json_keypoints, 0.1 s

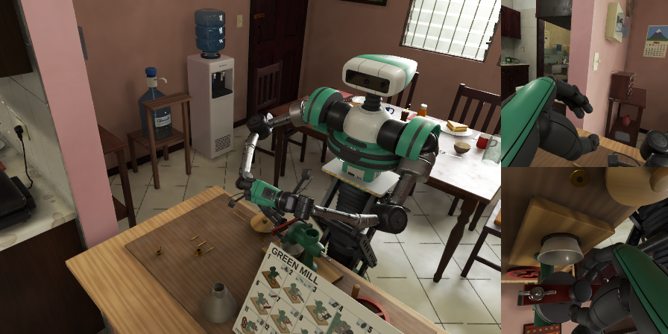R 399 -81 140, 16 99 6, -47 13 -87, 41, tips 14 19 124, 25 74 125, 7 77 125, -10 41 59, -22 41 54. L 516 -137 323, -28 -81 -52, -65 56 -52, 30, tips 15 -24 125, 23 -69 126, 6 -70 126, -10 -40 66, -21 -39 60. Base. Camera 1264 553 1026, -62 -58 -52, -70 71 4
{"right": {"points": [380.1, -199.6, 133.4, 414.0, -85.3, 166.8, 385.0, -77.4, 113.7], "thumb": [14.4, 19.1, 124.2], "index": [24.7, 73.6, 125.1], "middle": [6.6, 76.6, 124.9], "ring": [-10.4, 41.2, 59.3], "little": [-22.2, 40.5, 54.1]}, "left": {"points": [549.9, -40.5, 384.8, 499.8, -123.3, 309.5, 532.4, -151.5, 335.7], "thumb": [14.5, -23.9, 124.8], "index": [23.5, -68.9, 125.6], "middle": [6.4, -69.7, 125.8], "ring": [-9.5, -40.1, 65.8], "little": [-21.5, -39.5, 59.9]}, "base": [0.0, 0.0, 0.000]}

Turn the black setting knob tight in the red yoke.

{"right": {"points": [379.9, -200.1, 133.4, 412.7, -85.7, 167.0, 385.5, -78.1, 113.8], "thumb": [14.9, 19.5, 124.3], "index": [23.7, 74.7, 125.2], "middle": [6.6, 74.3, 125.0], "ring": [-10.4, 40.5, 64.5], "little": [-22.1, 40.4, 57.2]}, "left": {"points": [549.8, -40.7, 384.7, 499.9, -123.6, 309.5, 532.1, -151.5, 335.5], "thumb": [14.7, -23.9, 124.8], "index": [23.5, -69.0, 125.6], "middle": [6.3, -69.8, 125.8], "little": [-21.3, -39.5, 60.0]}}
